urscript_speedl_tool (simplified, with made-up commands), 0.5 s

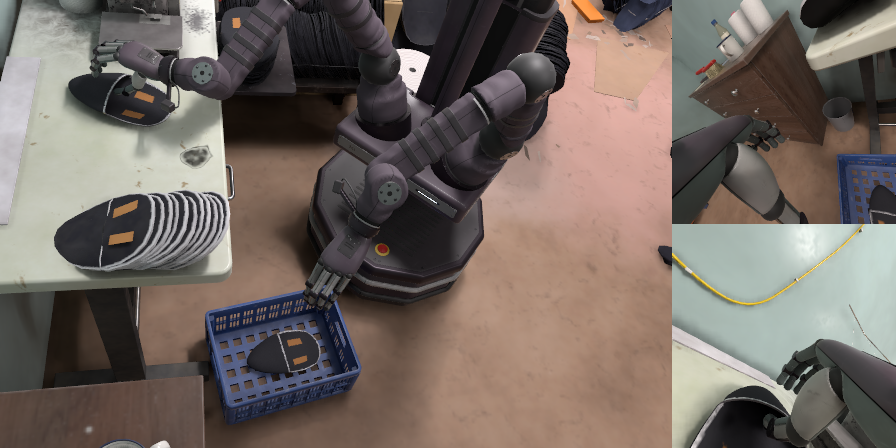R -356 932 1022, -66 73 17, -70 -69 18, 43, tips 15 13 140, 21 71 141, 4 71 141, -13 71 136, -28 73 121. L 169 1047 632, 0 100 0, 59 0 81, 114, tips 15 24 137, 21 -109 141, 4 -109 141, -13 -110 136, -28 -111 118. Camera 1739, 14 80 59, 98 -17 0

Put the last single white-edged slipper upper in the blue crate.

right: speedl(in_tool([-0.002, 0.000, 0.029, 0.01, 0.00, -0.01]), a=5)
right: rq_move(160)
right: set_thumb([0.000, 0.000, 0.000])
right: set_index([0.000, 0.000, 0.000])
right: set_middle([0.000, 0.000, 0.000])
right: set_ring([0.000, 0.000, 0.000])
right: set_little([0.000, 0.000, 0.000])
left: speedl(in_tool([0.000, 0.000, 0.000, 0.00, 0.00, 0.00]), a=5)
left: rq_move(0)
left: set_thumb([0.000, 0.000, 0.000])
left: set_index([0.000, 0.000, 0.000])
left: set_middle([0.000, 0.000, 0.000])
left: set_ring([0.000, 0.000, 0.000])
left: set_little([0.000, 0.000, 0.000])
